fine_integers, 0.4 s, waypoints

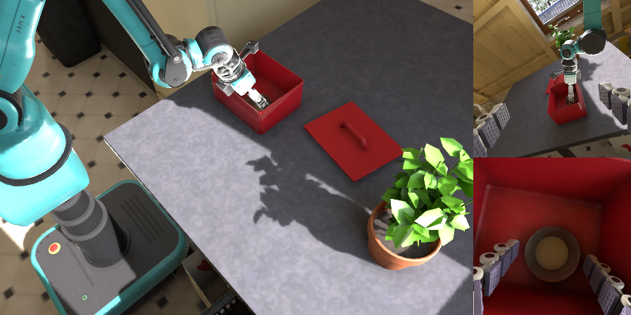R 548 -321 44, 41 -2 -91, -5 -100 0, 90. L 455 46 354, 19 -96 -21, -94 -11 -33, 116. Camera 85 -846 783, 34 46 -82, 75 -66 -6
54815,-32136,4437,30602,-842,6633,8965,45467,4640,35406,13353,-15561,14436,11599

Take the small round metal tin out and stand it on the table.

55408,-32387,2900,30621,-840,6500,8966,45576,4616,35372,13347,-15561,14441,11600
